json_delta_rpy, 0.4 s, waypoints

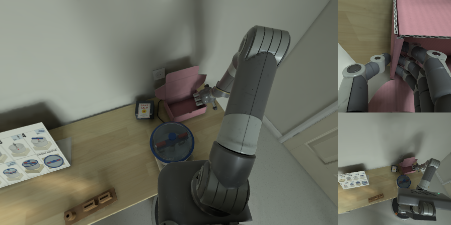R 656 -110 61, 47 22 -86, -34 94 5, 7, tips 0 -19 176, 30 13 178, 0 11 179, -30 11 179. Base. Head -4 57. Camera 10 152 901, 54 -4 -84, -7 -100 0

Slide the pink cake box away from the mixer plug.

{"arm": {"position": {"x": -14.3, "y": -11.2, "z": -0.2}, "grip": 0.00, "thumb": {"thumb_x": 0.0, "thumb_y": 4.5, "thumb_z": -1.1}, "index": {"index_x": 0.0, "index_y": -1.8, "index_z": -0.6}, "middle": {"middle_x": 0.0, "middle_y": -4.1, "middle_z": -1.1}, "ring": {"ring_x": 0.0, "ring_y": -3.9, "ring_z": -1.2}}}
